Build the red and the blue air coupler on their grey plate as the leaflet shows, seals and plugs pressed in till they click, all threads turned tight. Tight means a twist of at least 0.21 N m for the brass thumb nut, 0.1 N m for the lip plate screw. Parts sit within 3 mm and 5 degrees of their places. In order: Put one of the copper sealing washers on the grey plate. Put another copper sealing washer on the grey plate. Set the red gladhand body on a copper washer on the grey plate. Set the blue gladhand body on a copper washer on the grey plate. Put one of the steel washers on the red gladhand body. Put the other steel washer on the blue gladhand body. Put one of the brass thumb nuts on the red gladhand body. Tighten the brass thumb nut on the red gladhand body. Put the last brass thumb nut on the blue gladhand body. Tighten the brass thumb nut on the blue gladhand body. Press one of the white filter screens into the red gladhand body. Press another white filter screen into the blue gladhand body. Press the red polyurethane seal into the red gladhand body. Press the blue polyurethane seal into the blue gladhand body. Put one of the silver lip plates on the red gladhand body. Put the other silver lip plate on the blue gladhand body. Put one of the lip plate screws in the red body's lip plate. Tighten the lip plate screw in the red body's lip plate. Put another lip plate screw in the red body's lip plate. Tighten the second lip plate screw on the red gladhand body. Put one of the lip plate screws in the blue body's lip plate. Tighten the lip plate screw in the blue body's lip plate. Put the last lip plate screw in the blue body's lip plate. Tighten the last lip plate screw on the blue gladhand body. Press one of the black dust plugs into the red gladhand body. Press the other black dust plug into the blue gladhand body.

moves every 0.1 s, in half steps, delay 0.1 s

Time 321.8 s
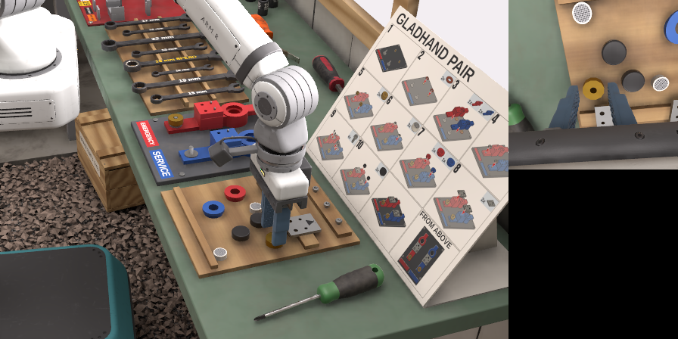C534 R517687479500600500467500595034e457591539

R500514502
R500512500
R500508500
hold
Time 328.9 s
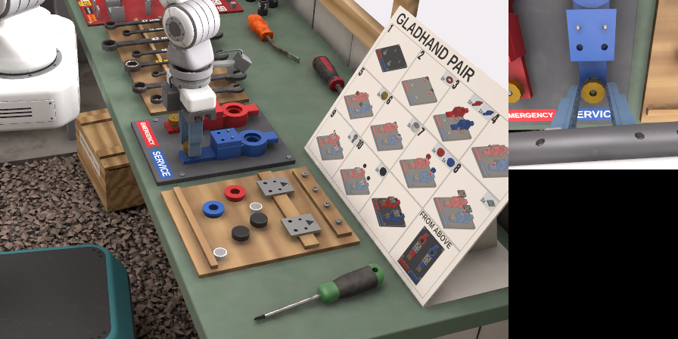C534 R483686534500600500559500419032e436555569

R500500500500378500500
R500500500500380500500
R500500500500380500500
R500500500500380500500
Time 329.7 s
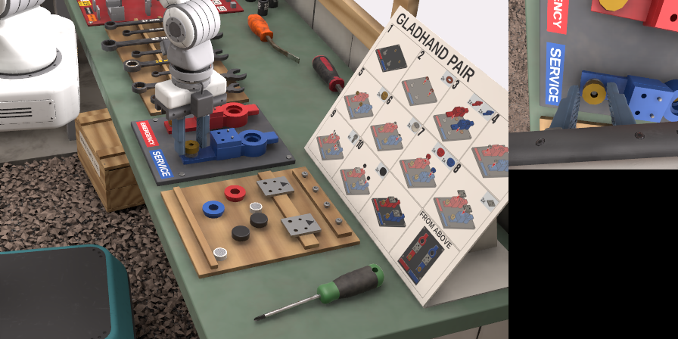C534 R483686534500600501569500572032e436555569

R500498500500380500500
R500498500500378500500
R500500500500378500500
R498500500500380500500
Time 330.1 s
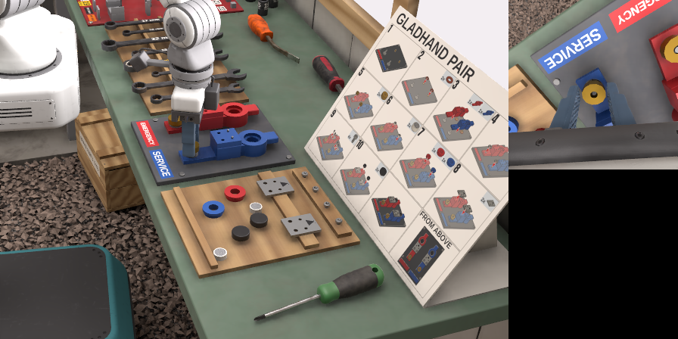C534 R483686534500600501488499599032e436555569

R500500500500380498500
R500500500500380498500
R500500500498378500500
R500500500498378500500
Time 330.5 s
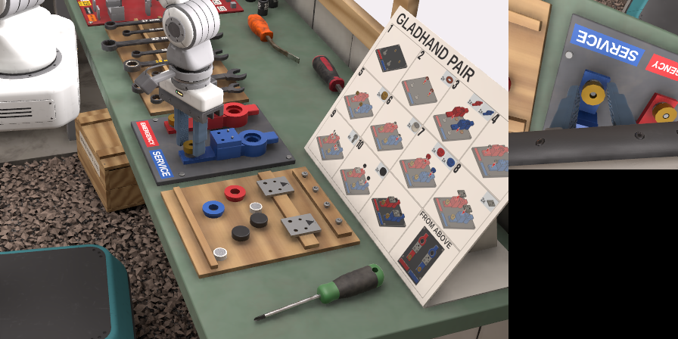C534 R483686534500600501416500555032e436555569

R500500500500380500500
R498500500500380500500
R500500500500380500500
R500498500500394500488
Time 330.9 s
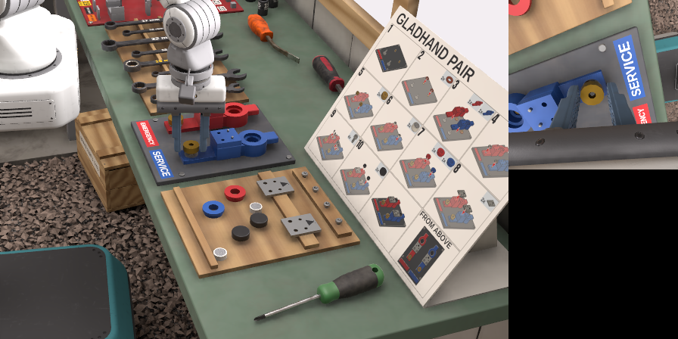C534 R483686534500600500404500471032e436555569

R500498500500476500500
R500500500500564500500
R500500500500612500500
R498500500500622500500
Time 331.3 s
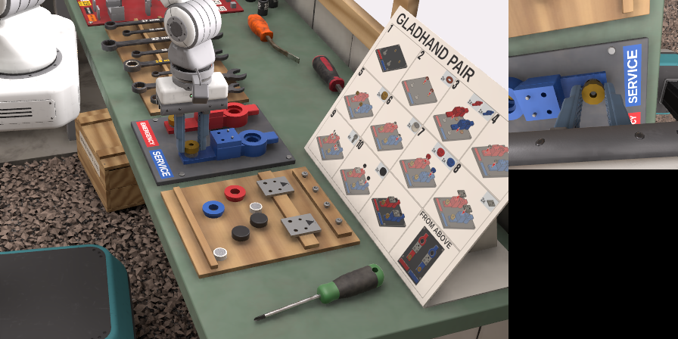C534 R483686534500600500402500482026e436555569

R498500500500622500500
R498500500500622500500
R498500500500622500500
R498500500500622500500
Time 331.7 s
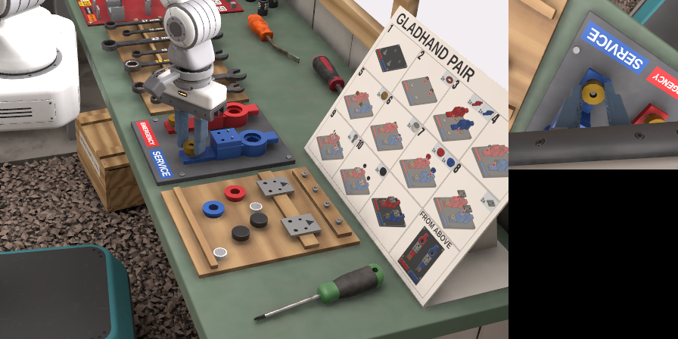C534 R483686534500600500431500573025e436555569

R498500500500620500500
R498500500500620500500
R498500500500620500500
R498500500500622500500
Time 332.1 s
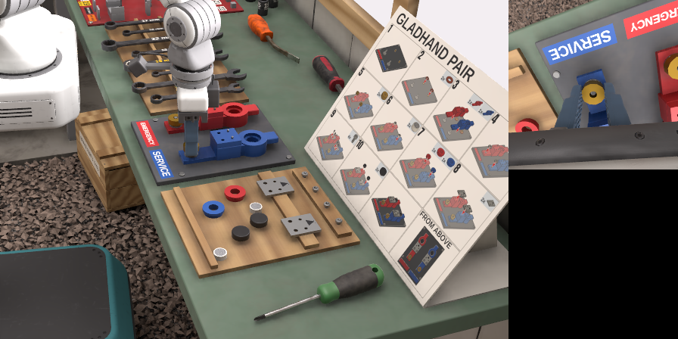C534 R483686534500600500511500599025e436555570

R498500498500622500500
R498500498500622500500
R498500498500620500500
R498500498500620500500
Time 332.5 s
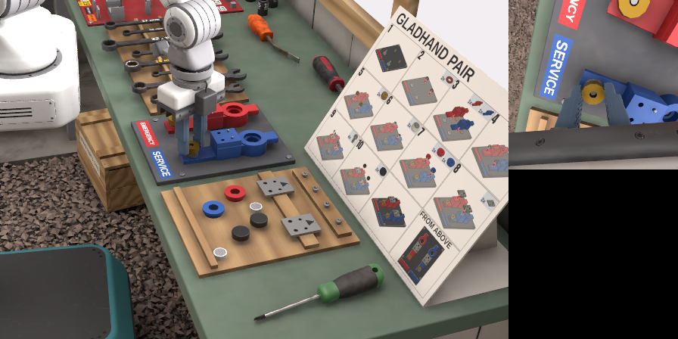C534 R483686534500600500584500555025e436555569

R498500498500620500500
R498500498500622500500
R498500498500622500500
R498500498500622500500
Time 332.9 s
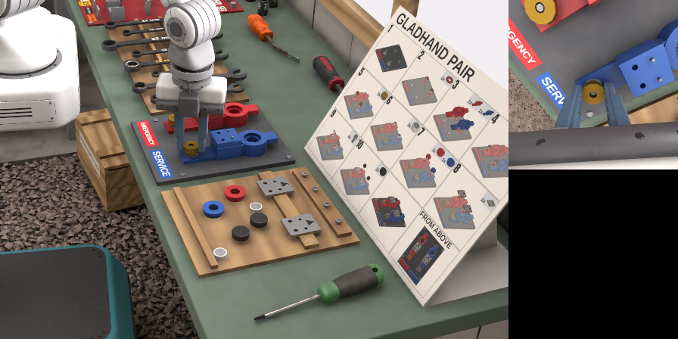C534 R483686534500600500596500471025e436555569

R498500498500620500500
R498500498500620500500
R498500498500622500500
R498500498500622500500
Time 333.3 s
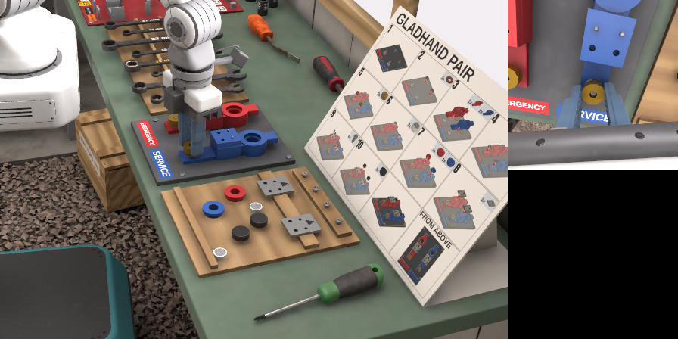C534 R483686534500600500549500413025e436555569

R498500498500620500500
R498500498500612500500
R498500498500572500500
R498500498500528500500
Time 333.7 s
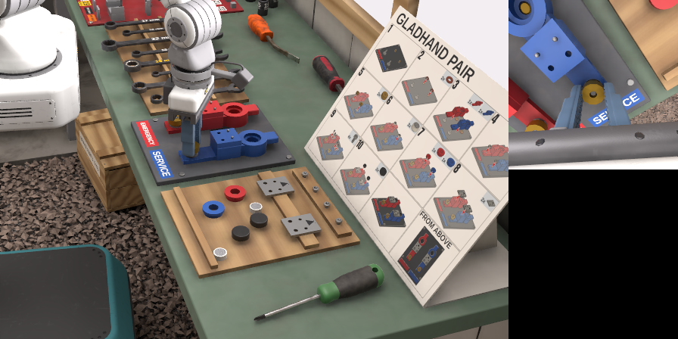C534 R483686534500600500467500406025e436555569

hold
hold
R500500500500500500500
hold
hold
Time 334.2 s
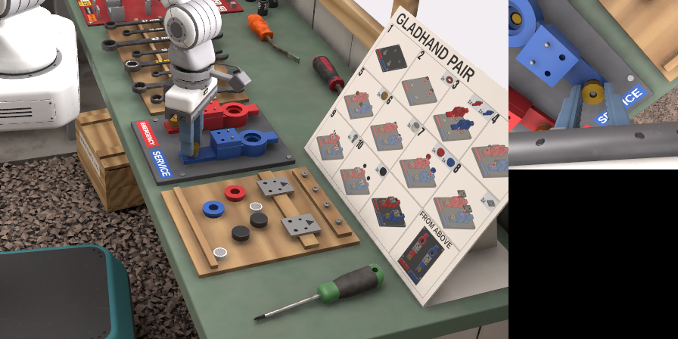C534 R483686534500600500464500407025e436555569

hold
R498500500500450500510
R498500500500402500507
R498500498500380500500
R500500498500380500500
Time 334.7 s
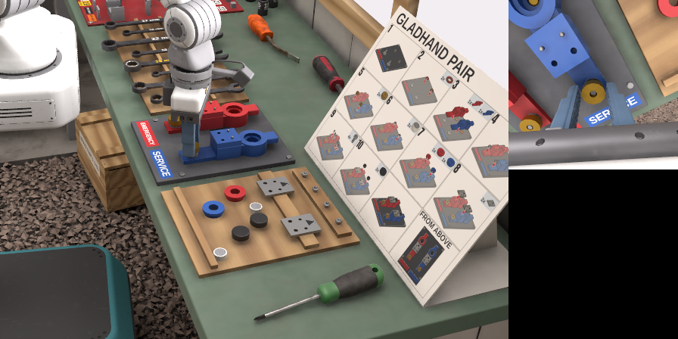C534 R483686534500600500508500400032e436555569

R500500500500380500500
R500500502500380500500
R500500500500378500500
R500500500500378500500
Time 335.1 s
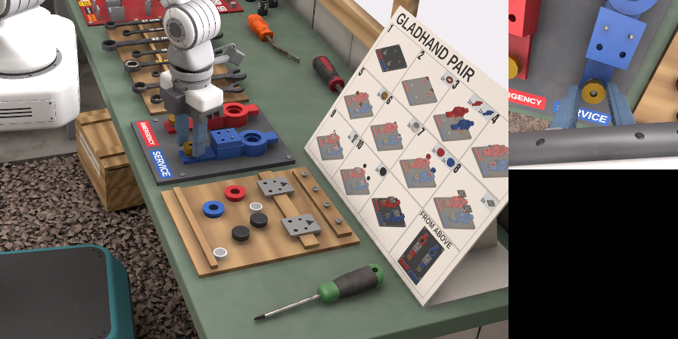C534 R483686534500600500582500442032e436555569

R500500500500380500500
R500498500500380500500
R500498500500380500500
R500500500500380500500
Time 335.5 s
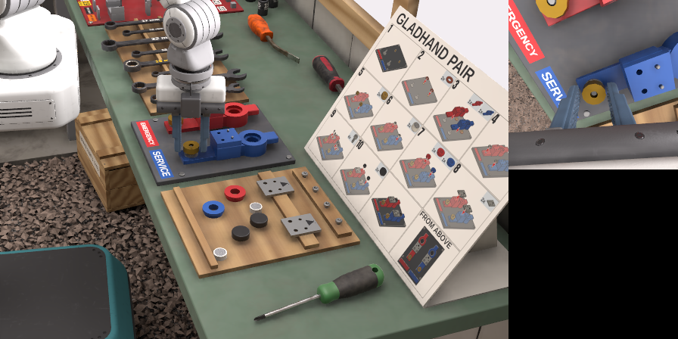C534 R483686534500600500599500515032e436555569

R500500500500378500500
R500500500500378500500
R500500500500380500500
R500500500500380500500
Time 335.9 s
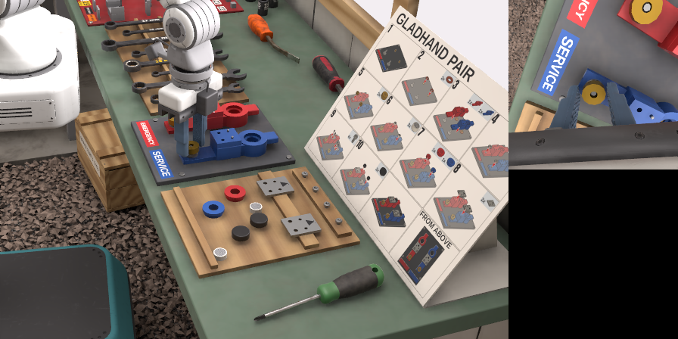C534 R483686534500600501542499591032e436555569

R500500500500378500500
R498500500500378500500
R498500500498380500500
R500500500498380500500
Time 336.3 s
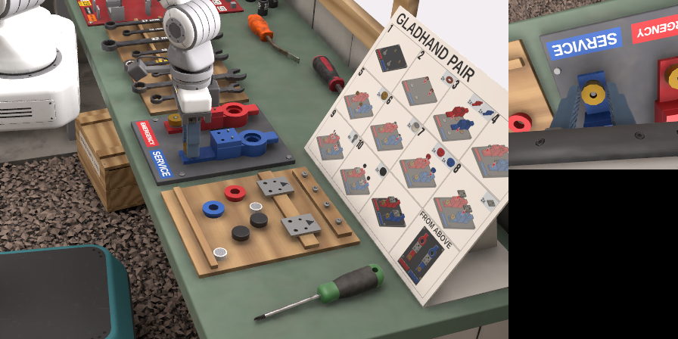C534 R483686534500600501467499594032e436555569

R500498500500380500500
R500500500500378500500
R500500500500378498500
R500500500500380500500
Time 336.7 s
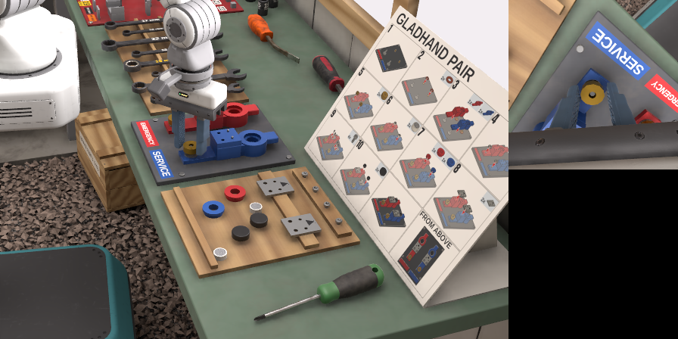C534 R483686534500600500403500525032e436555569

R500498498500380500500
R500500500500394500488
R500500500500476500500
R500500500500566500500
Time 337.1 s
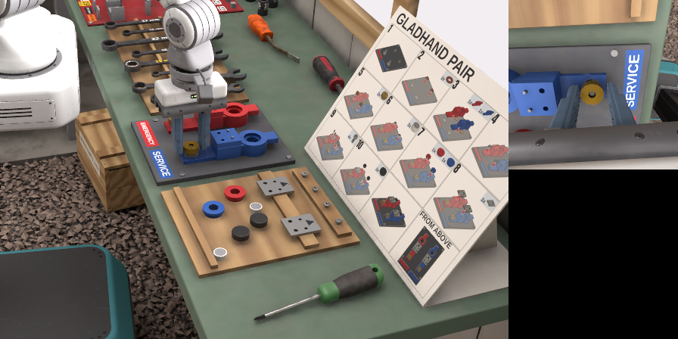C534 R483686534500600501413500451032e436555569

R500500500500612500500
R498500500500622500500
R498500500500622500500
R498500500500622500500
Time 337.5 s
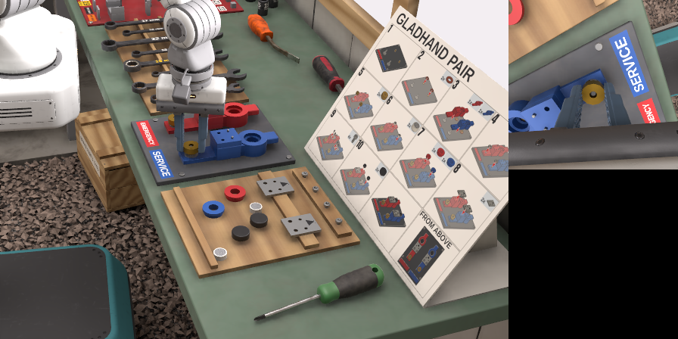C534 R483686534500600500403500526025e436555569

R498500500500620500500
R498500500500620500500
R498500500502622500500
R498500500502622500500
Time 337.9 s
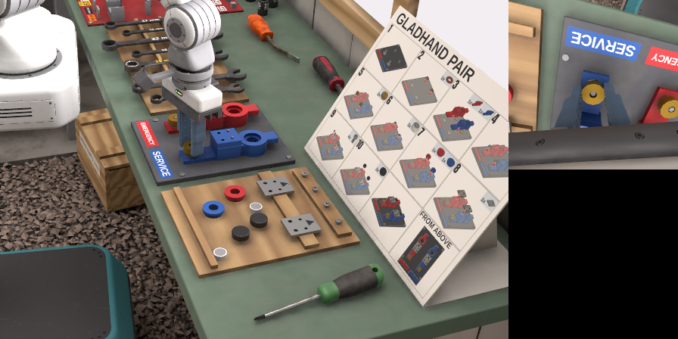C534 R483686534500600500458500591025e436555569

R498500500500620500500
R498500498500620500500
R498500498502622500500
R498500498502622500500
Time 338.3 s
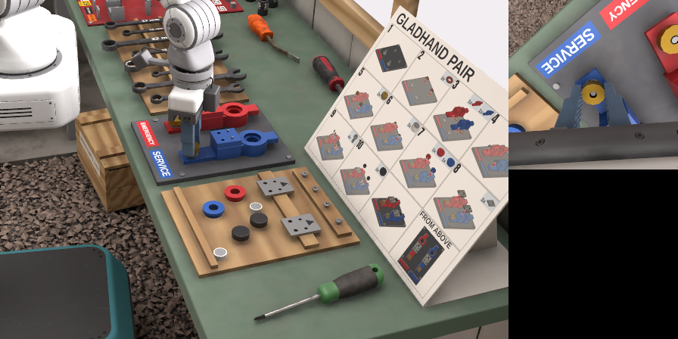C534 R483686534500600500543500590025e436555569

R498500498500620500500
R498500498500620500500
R498500498502622500500
R498500498502622500500
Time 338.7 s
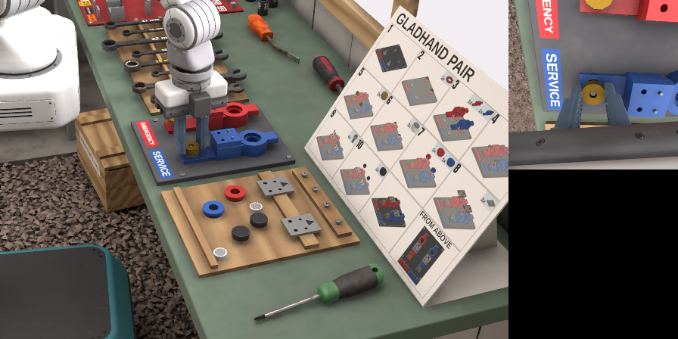C534 R483686534500600500597500525025e436555569

R498500498500620500500
R498500498500620500500
R498500498500622500500
R498500498500622502500
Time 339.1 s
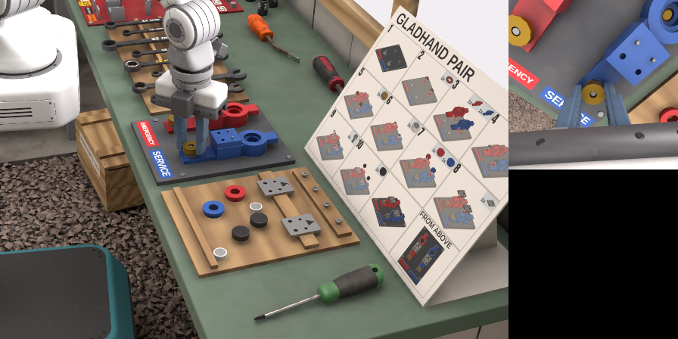C534 R483686534500600500581500442025e436555569

R498500498500620500500
R498500498500620500500
R498500498502622500500
R498500498502606500510
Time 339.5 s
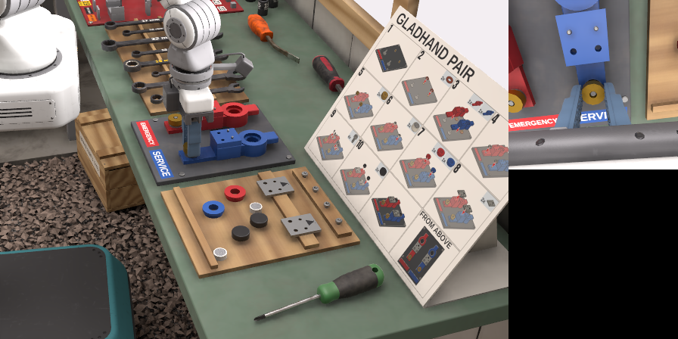C534 R483686534500600500508500400025e436555569

R498500498500524500507
R498500498500436500500
R498500498500388500500
R500498500500378500500
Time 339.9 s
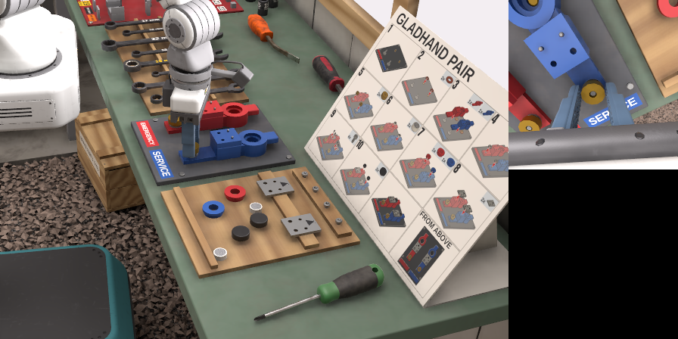C534 R483686534500600501507501400032e436555569

R500498502498378500500
R500500500498378500500
R500500500500380500500
R500500500500380500500
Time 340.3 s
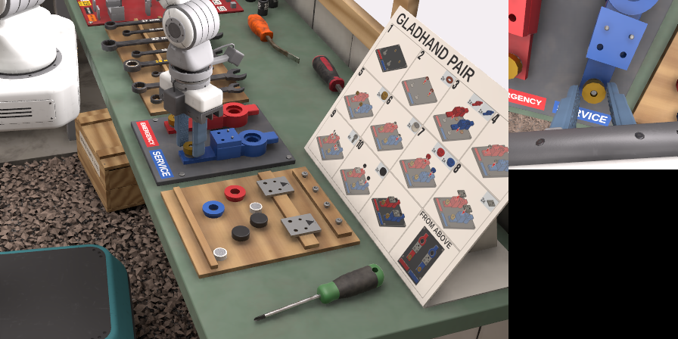C534 R483686534500600500582500443032e436555569

R500500500500380500500
R500500500500378500500
R500500500500378500500
R500500500500380500500
